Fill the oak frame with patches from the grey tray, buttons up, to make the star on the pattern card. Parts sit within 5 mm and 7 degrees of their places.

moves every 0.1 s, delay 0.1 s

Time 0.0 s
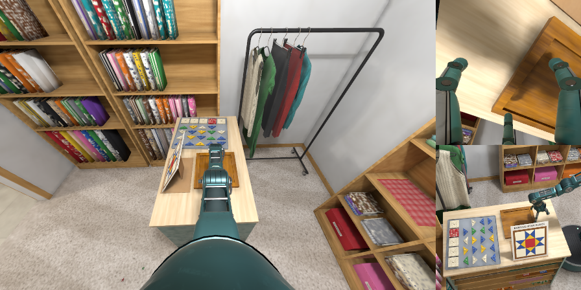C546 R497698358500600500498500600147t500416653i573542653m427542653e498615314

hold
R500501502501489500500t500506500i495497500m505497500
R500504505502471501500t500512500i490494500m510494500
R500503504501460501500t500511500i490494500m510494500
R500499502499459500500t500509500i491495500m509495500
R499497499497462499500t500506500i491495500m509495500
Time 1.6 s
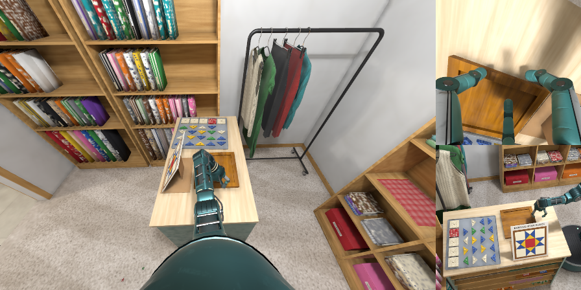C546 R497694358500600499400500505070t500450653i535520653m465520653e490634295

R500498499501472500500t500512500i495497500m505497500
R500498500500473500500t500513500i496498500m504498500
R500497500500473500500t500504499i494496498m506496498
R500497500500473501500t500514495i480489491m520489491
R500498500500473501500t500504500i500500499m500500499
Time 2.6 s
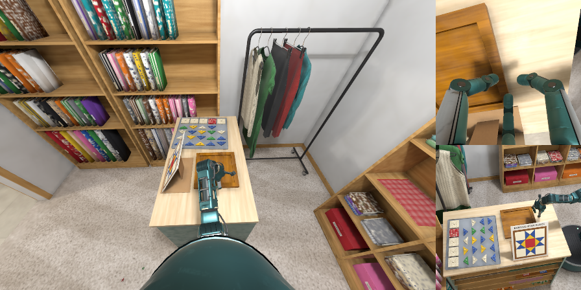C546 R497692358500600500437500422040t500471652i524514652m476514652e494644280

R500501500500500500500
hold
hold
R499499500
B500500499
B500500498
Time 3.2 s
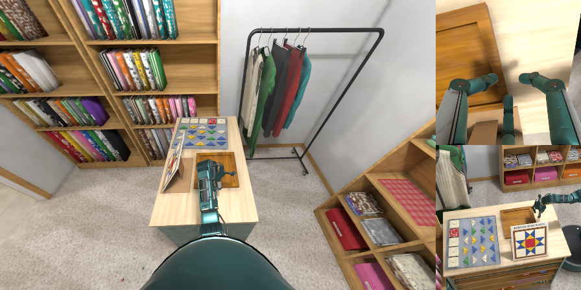C546 R497692358500600500437500422043t500470652i526515652m474515652e494644279

R499500500 B500500497
B500500496
R498500500500499500500 B500500495
R497500500 B500500495
R496500499500499500500 B500500494
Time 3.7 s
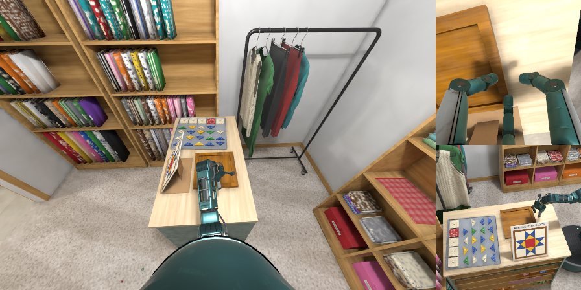C546 R496692358500600500438500422043t500470652i526515652m474515652e494644279

R495500499 B500500494
R495500500500499500500 B500500493
R495500500500499500500 B500500493
R494500500500499500500 B500500492
R493500500500498500500 B500500492
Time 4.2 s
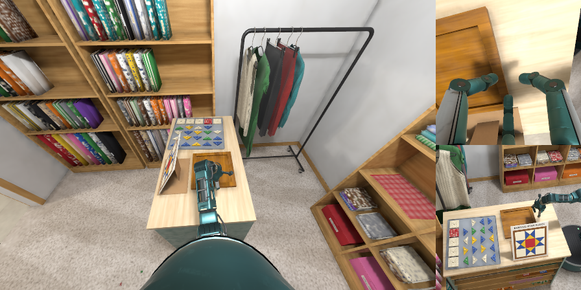C546 R494692357500600500439500421043t500470652i526515652m474515652e493644279

R493500500 B500500491
R492500499500498500500 B500500490
R492500499 B500500489
R491500499500498500500 B500500489
R490500499500498500500 B500500489
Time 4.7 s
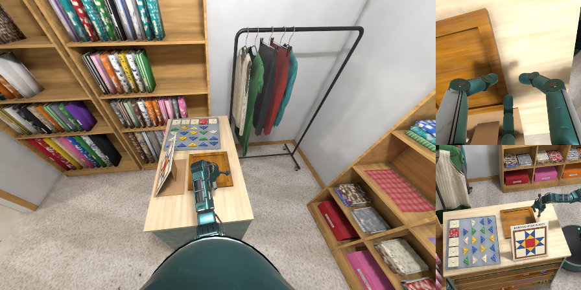C546 R490692357500600500441500419043t500470652i526515652m474515652e492644279

R490500499500498500500 B500500488
R490500499500498500500 B500500487
R489500499500497501500 B500500487
R488500499500497501500 B500500486
R488500498500498500500 B500500486
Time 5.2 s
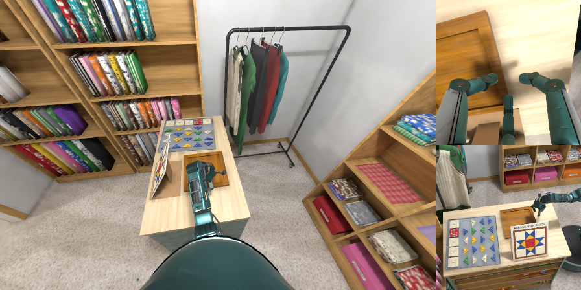C546 R484692357500600500445500417043t500470652i526515652m474515652e490644279

R488500498500498500500 B500500485
R487500498500497500500 B500500485
R486500498500497500500 B500500484
R486500498500497500500 B500500483
R486500498500497500500 B500500482
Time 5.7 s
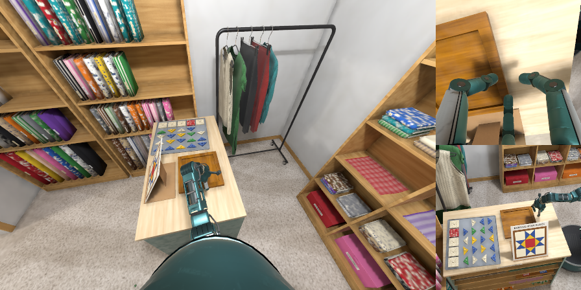C546 R477692356500600500449500414043t500470652i526515652m474515652e488644278

R486500497500497500500 B500500482
R484500496500496500500 B500500482
R484500496500496500500 B500500482
R484500496500496500500 B500500481
R483500496500497500500 B500500481
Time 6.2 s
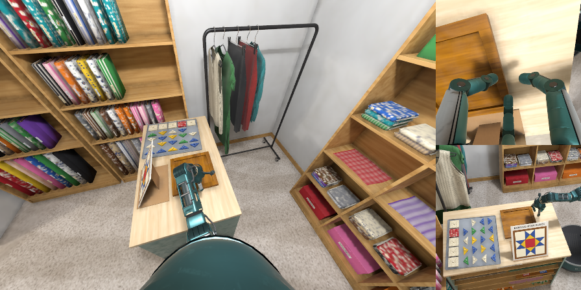C546 R469692354500600500455500411043t500470652i526515652m474515652e485644278

R483500496500497500500 B500500480
R483500495500496500500 B500500480
R483500495500496501500 B500500479
R482500494500496501500 B500500479
R482499494499496500500 B500500479
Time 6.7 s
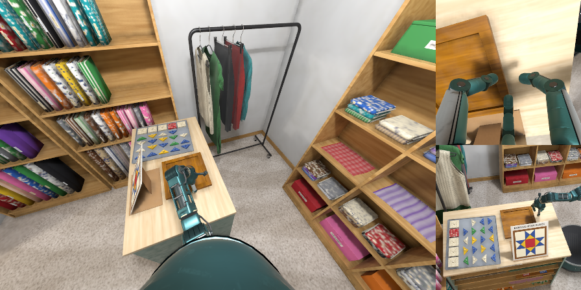C546 R460692352500600500461501408043t500470652i526515652m474515652e482644277

R481499494499496500500 B500500478
R481500494500496500500 B500500478
R481500493500495500500 B500500477
R481500492500495500500 B500500477
R481500491500496501500 B500500477
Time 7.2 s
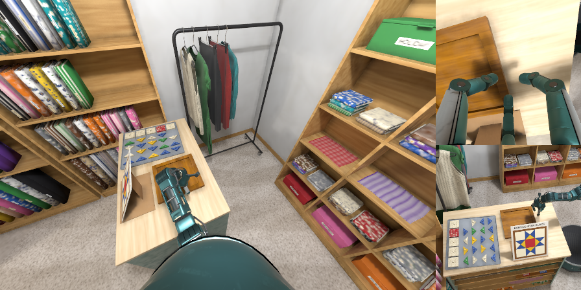C546 R450692348501600500468500405043t500470652i526515652m474515652e479643276

R481500491500496501500 B500500477
R481500491500495500500 B500500476
R480500491500495500500 B500500476
R480500490500495500500 B500500476
R480500490500495500500 B500500476
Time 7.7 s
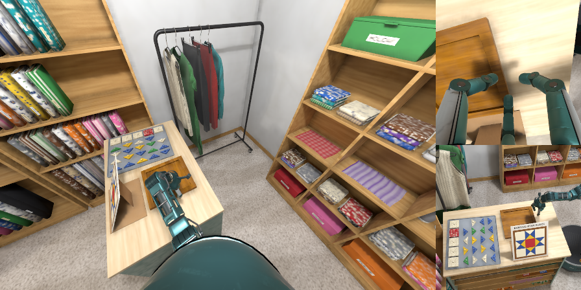C546 R439692344500600500477500403043t500470652i526515652m474515652e475643274

R481500489500495500500 B500500475
R481500489500496500500 B500500475
R481500488500496500500 B500500475
R480500488500495500500 B500500475
R480500487500495501500 B500500474
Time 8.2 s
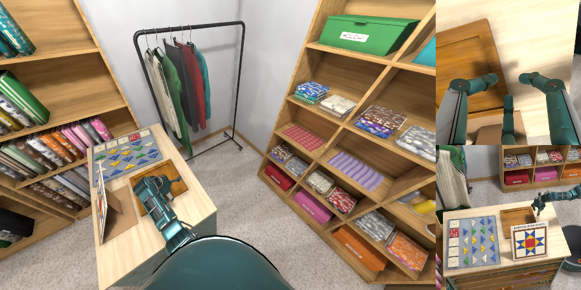C546 R429692338501600500485500401043t500470652i526515652m474515652e471642272

R481499487500495501500 B500500474
R481499487500495500500 B500500474
R481500486499495500500 B500500475
R481500485499495500500 B500500475
R481500485500495500500 B500500474
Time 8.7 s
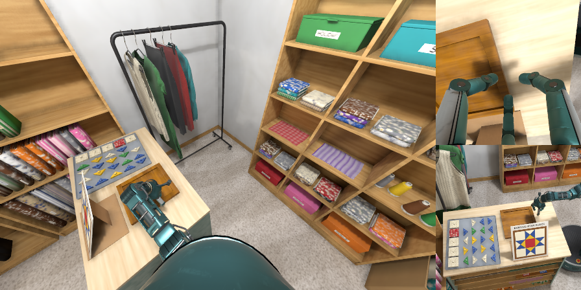C546 R418692331500600500495500400043t500470652i526515652m474515652e467642270

R482500485500495500500 B500500474
R482500485500494500500 B500500474
R482500484500494500500 B500500474
R483500484500495501500 B500500474
R483500483500495501500 B500500474
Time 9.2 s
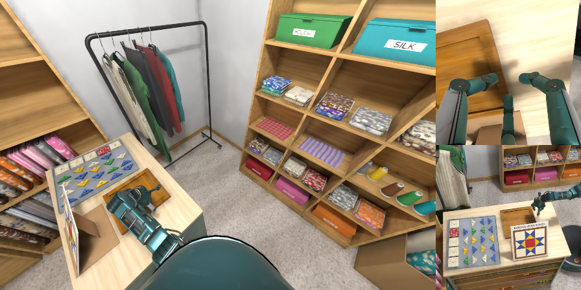C546 R408692322501600500505500400043t500470652i526515652m474515652e463641268

R483500482500495500500 B500500474
R483500482500495500500 B500500474
R483500483499495500500 B500500474
R484500482499495500500 B500500474
R485500482500495500500 B500500474
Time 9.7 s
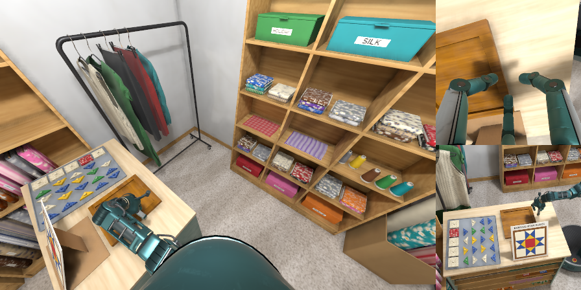C546 R399692313500600500514500401043t500470652i526515652m474515652e459640264

R485499481500495500500 B500500475
R485499481500495501500 B500500475
R485500481500495501500 B500500475
R486501481500495500500 B500500475
R487500481500495500500 B500500475
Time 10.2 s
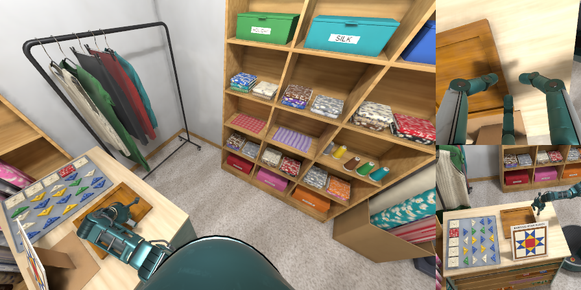C546 R391692303500600500523500403043t500470652i526515652m474515652e456639261

R488500481500495500500 B500500475
R488500481499495500500 B500500475
R488499480499495500500 B500500476
R488499480500495500500 B500500476
R488500480500495500500 B500500476
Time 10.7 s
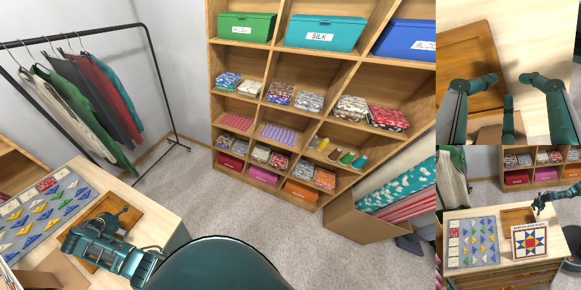C546 R384692293500600500532500405043t500470652i526515652m474515652e453638257

R489500481500495500500 B500500476
R490500480500495500500 B500500477
R490500480500495500500 B500500477
R491500481500495500500 B500500478
R491500481500496501500 B500500478
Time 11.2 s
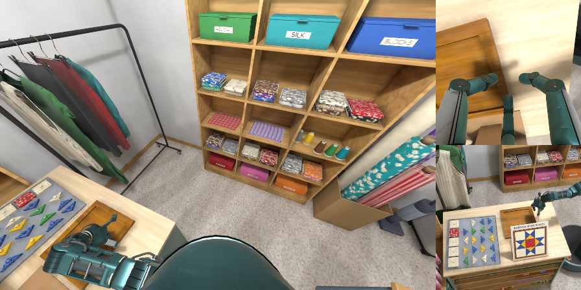C546 R378692282500600500541500409043t500470652i526515652m474515652e450636253

R492500481500496501500 B500500478
R492499481500495500500 B500500478
R493499481499495500500 B500500479
R493500481499496500500 B500500479
R494501481500496500500 B500500480
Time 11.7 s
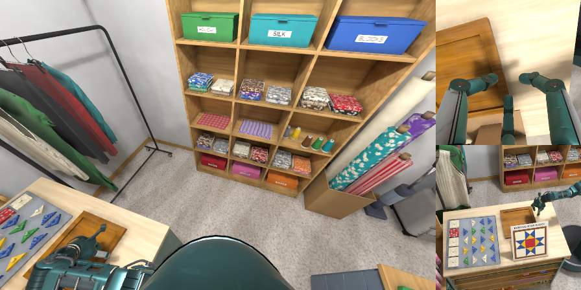C546 R374692272500600500549500413043t500470652i526515652m474515652e448635249

R494500481500496500500 B500500480
R494499482500496500500 B500500481
R494499483500496500500 B500500481
R495500483500496500500 B500500481
R496500483500496500500 B500500481
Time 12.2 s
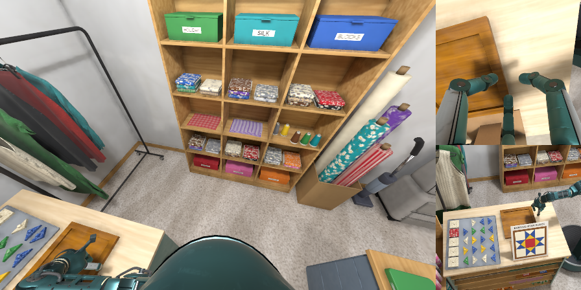C546 R370692262500600500555500417043t500470652i526515652m474515652e446634245

R496500483500496500500 B500500482
R496500484500497500500 B500500483
R496500483500497500500 B500500484
R496500483500496500500 B500500484
R497500485499496500500 B500500484
